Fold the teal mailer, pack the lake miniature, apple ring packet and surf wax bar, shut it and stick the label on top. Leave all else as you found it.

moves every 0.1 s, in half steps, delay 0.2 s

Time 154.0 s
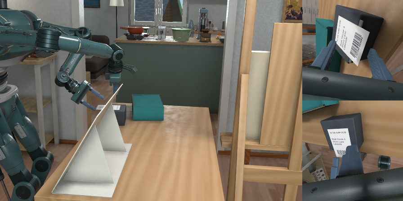C516 R464599644497593537507538408000e409532577 L442622667582557501443582500062e412544724

hold
L499500499500500500460
L500500500500500500460
L500500500500500500460
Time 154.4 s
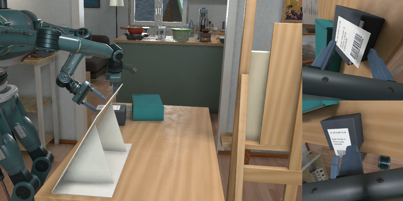C516 R464599644497593537507538408000e409532577 L442622667582557500443582500062e412545724

L500500500500500500460
L500500500500500500460
hold
hold
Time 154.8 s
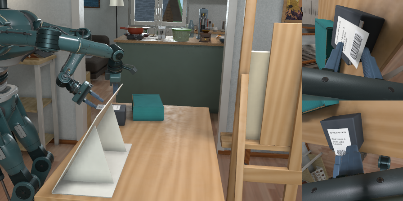C516 R464600644497593537507538408000e409532577 L442622667582557500443582500026e412545724

hold
hold
L497502500
L497500500
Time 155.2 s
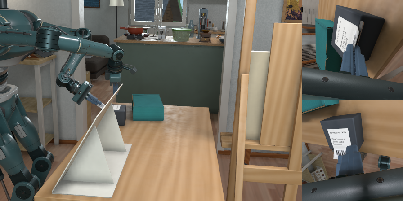C516 R464599644497593537507538408000e409532577 L442622667582557500443582500000e412545724

L494494500
L489482500
L483470500
L486456500
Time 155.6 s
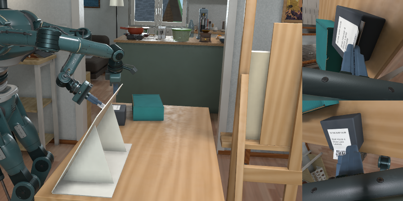C516 R464600644497593537507538408000e409532577 L442621667582557500443582500000e412545724

L487438499e505456510
L490418499e505440513
Re501502499 L492408500500500500500e500436517
L493412502
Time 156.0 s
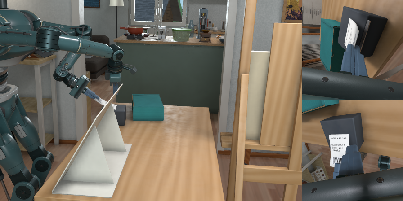C516 R464600644497593537507538408000e409533577 L439610667582557500443582500000e413536727

L497442500
L499480499
hold
hold
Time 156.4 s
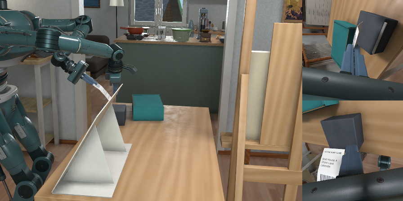C516 R464599644497593537507538408000e409533577 L437596667582557500443582500000e412528729

hold
hold
B504501501
B515505505
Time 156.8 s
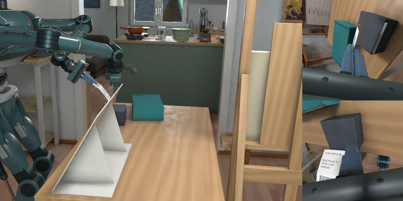C516 R464599644497593537507538408000e409533577 L437596667582557500443582500000e412528729

B529510510
B542514515
B551517518
B555518520
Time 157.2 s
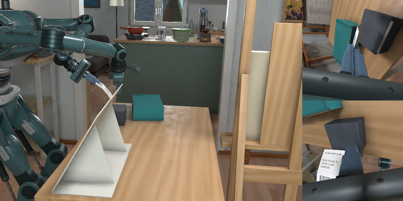C516 R472599650497593538509538408000e422533582 L445596672582557502443582499000e421528735

L501500501 B554518519
B547516517
B535512512
B520507507
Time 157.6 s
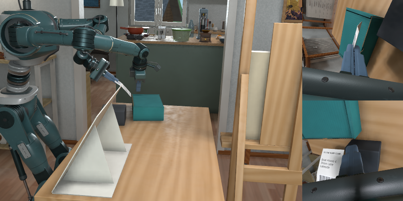C516 R492599665495593537514538408000e442533593 L464596685582557506443582496000e435528746

hold
hold
hold
hold
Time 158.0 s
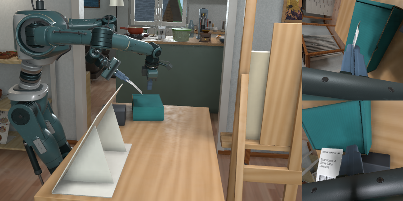C516 R502600673493593537516537409000e454533600 L474596693581557508443582494000e443528752

hold
hold
hold
R514510511511502503500 L539508517
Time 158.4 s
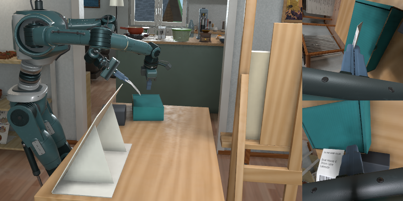C516 R502600672494593537516538409000e454533600 L473596692582557508443582494000e443528752

R529520522523506502500 L579514536
R535528527527506503500 L599518547e491496541
R535526527530506503500 L592516543e492498531
R535524527530508503500 L557510527
